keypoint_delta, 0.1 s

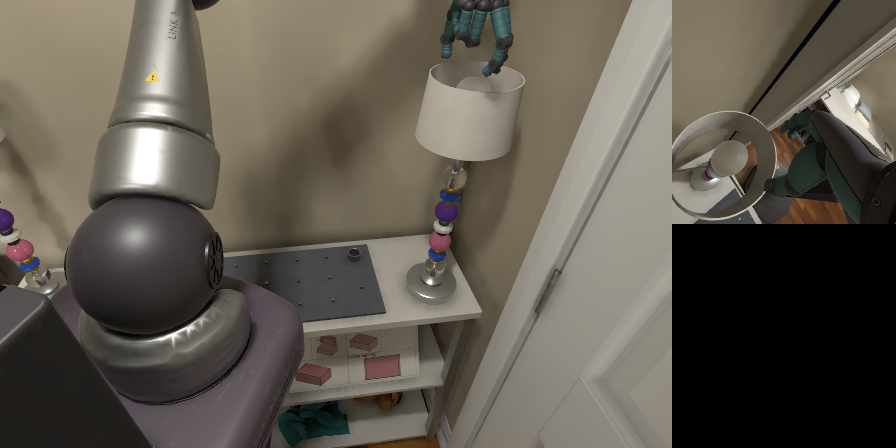R 203 190 630, 0 100 1, 58 1 -82, 73, tips 15 3 124, 24 90 126, 6 90 126, -10 41 63, -22 40 57. Base. Camera 765, 0 64 77, 100 0 0

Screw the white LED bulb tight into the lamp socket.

R464489457501501495496500503t500501501i500500500m500500500r500499503l501499502 B500500500
